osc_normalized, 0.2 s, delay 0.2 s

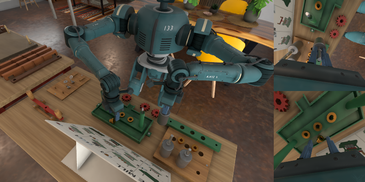R 490 -56 874, 0 0 -100, 50 87 0, 46. L 431 169 968, 1 -1 -100, -100 5 -1, 16. Base. Camera 846 181 1475, -66 -24 -72, -38 92 5

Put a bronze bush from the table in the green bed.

[0.019, -0.013, -0.002, 0.001, 0.005, 0.250, 0.17, 0.000, 0.000, 0.000, 0.000, 0.000, 0.000, 1.00, 0.000, 0.000, 0.000]
